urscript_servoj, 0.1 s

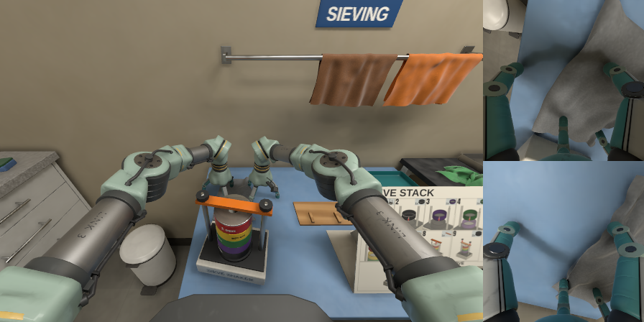R joints 88 4 -115 42 -96 84 104, 642 -75 813, 0 1 -100, 3 100 1, 142, tips 0 -80 147, 69 41 146, -70 41 147. L joints 87 4 -112 41 -104 89 -25, 645 91 815, 0 4 -100, 82 -58 -2, 134, tips 0 75 146, 65 -37 147, -65 -38 146. Torso joints 334. Base. Head 0 36. Camera 114 0 1385, 81 0 -59, 0 -100 0
servoj([1.5329, 0.0618, -2.0148, 0.7381, -1.6757, 1.4673, 1.8090]) # right
rq_move(0) # right
set_thumb([0.000, -0.080, 0.147]) # right
set_index([0.069, 0.041, 0.146]) # right
set_middle([-0.070, 0.041, 0.147]) # right
servoj([1.5148, 0.0701, -1.9483, 0.7219, -1.8083, 1.5455, -0.4358]) # left
rq_move(15) # left
set_thumb([0.000, 0.075, 0.146]) # left
set_index([0.065, -0.037, 0.147]) # left
set_middle([-0.065, -0.038, 0.146]) # left
set_torso([0.334])
set_base([0.000, 0.000, 0.0000])
set_head([0.0011, 0.6270])

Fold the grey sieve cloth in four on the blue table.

servoj([1.5260, 0.0554, -2.0204, 0.7296, -1.6793, 1.4668, 1.8093]) # right
set_index([0.067, 0.040, 0.147]) # right
set_middle([-0.068, 0.040, 0.147]) # right
servoj([1.5174, 0.0963, -1.9466, 0.7622, -1.8164, 1.5299, -0.3879]) # left
rq_move(16) # left
set_thumb([0.000, 0.075, 0.147]) # left
set_middle([-0.065, -0.037, 0.147]) # left
set_base([0.000, 0.000, 0.0001])
set_head([0.0011, 0.6247])
